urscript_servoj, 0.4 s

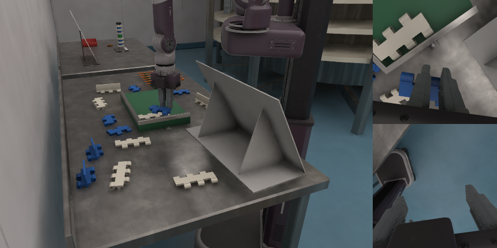R joints 70 20 3 114 0 43 -70, 184 -525 376, 0 0 -100, 0 -100 0, 94. L joints -3 29 60 93 51 -1 32, 325 178 108, -1 1 -100, -98 18 1, 18. Torso joints 910. Base. Camera 41 1126 520, 19 -88 -44, -98 -22 0
servoj([1.2163, 0.3496, 0.0501, 1.9960, -0.0022, 0.7455, -1.2144]) # right
rq_move(0) # right
servoj([-0.0484, 0.4996, 1.0429, 1.6146, 0.8883, -0.0159, 0.5516]) # left
rq_move(207) # left
set_torso([0.910])
set_base([0.000, 0.000, 0.0000])

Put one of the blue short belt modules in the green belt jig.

servoj([1.2166, 0.3489, 0.0499, 1.9966, -0.0006, 0.7469, -1.2162]) # right
servoj([-0.4250, 0.5625, 0.9725, 1.6106, 1.4113, -0.0016, 1.0837]) # left
rq_move(255) # left
set_base([0.000, 0.000, 0.0002])
